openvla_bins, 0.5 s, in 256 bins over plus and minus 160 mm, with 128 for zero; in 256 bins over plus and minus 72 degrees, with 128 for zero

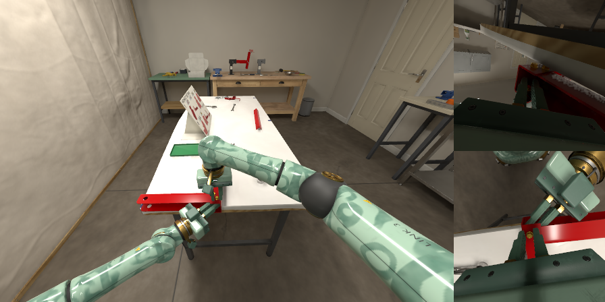R -37 167 553, 3 83 56, -99 8 -7, 17. L -43 199 572, 72 -41 55, -69 -39 61, 10. Base. Head 0 35. Camera 534, 0 -82 -57

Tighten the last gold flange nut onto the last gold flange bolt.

131 127 130 125 40 68 39 128 128 128 128 128 128 0 128 128 128 128 128
